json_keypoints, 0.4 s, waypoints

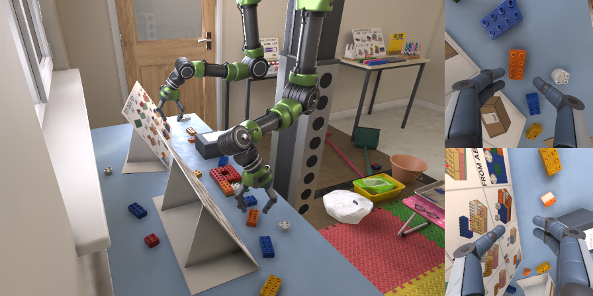R 412 -248 137, 0 0 -100, -94 33 0, 46, tips 0 -32 145, 12 31 146, -12 31 147. L 338 386 63, 0 0 -100, -79 62 0, 46, tips 0 32 145, 12 -31 146, -12 -31 146. Base. Camera 740 1000 660, -38 -80 -47, -91 42 1
{"right": {"points": [412.3, -248.1, 256.6, 443.2, -258.6, 136.5, 381.3, -237.0, 136.6], "thumb": [0.0, -31.7, 145.3], "index": [11.5, 30.8, 146.2], "middle": [-11.5, 31.0, 146.8]}, "left": {"points": [338.3, 386.2, 182.5, 312.2, 406.0, 62.5, 363.8, 365.4, 62.6], "thumb": [0.0, 32.1, 145.3], "index": [11.5, -30.8, 146.3], "middle": [-11.5, -30.6, 146.4]}, "base": [0.0, 0.0, 0.000]}

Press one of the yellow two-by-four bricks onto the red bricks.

{"right": {"points": [412.5, -248.3, 256.5, 443.3, -258.7, 136.4, 381.5, -237.1, 136.5], "thumb": [0.0, -30.9, 144.6], "index": [11.5, 30.0, 145.8], "middle": [-11.5, 31.2, 146.9]}, "left": {"points": [342.6, 383.0, 149.7, 319.0, 400.8, 29.7, 365.3, 364.3, 29.7], "thumb": [0.0, 25.6, 144.2], "index": [11.5, -26.2, 145.8], "middle": [-11.5, -26.0, 145.8]}, "base": [0.1, 0.0, 0.000]}
